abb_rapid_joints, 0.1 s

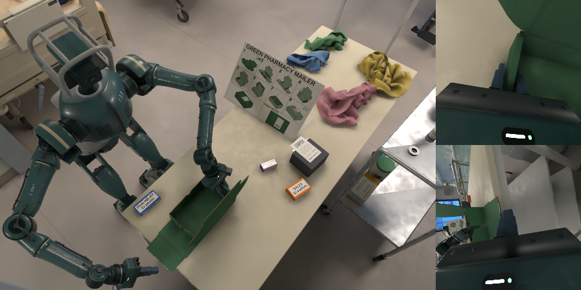R joints 77 66 -96 77 -30 36 -9, 590 -336 4, 57 64 -52, -4 -61 -79, 0. L joints 96 19 -107 80 67 -59 68, 629 65 21, 55 -4 -83, -6 -100 1, 18. Torso joints 314. Base. Camera 909 -384 1248, -31 43 -85, 81 58 0
T_ROB_R: MoveAbsJ [77.3,66.0,-95.9,76.7,-30.1,36.2,-9.1], vmax, fine, tool0;
T_ROB_R: g_MoveTo 0.0;
T_ROB_L: MoveAbsJ [95.7,19.3,-107.1,80.0,66.7,-59.4,68.1], vmax, fine, tool0;
T_ROB_L: g_MoveTo 17.9;
Set_torso [314.2];
Set_base [0.0,0.0,0.0];

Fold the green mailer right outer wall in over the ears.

T_ROB_R: MoveAbsJ [76.8,65.6,-95.9,76.6,-30.0,35.8,-9.3], vmax, fine, tool0;
T_ROB_R: g_MoveTo 0.3;
T_ROB_L: MoveAbsJ [94.5,19.0,-108.4,80.3,63.5,-58.1,70.8], vmax, fine, tool0;
Set_torso [313.3];
Set_base [0.0,-0.1,0.0];
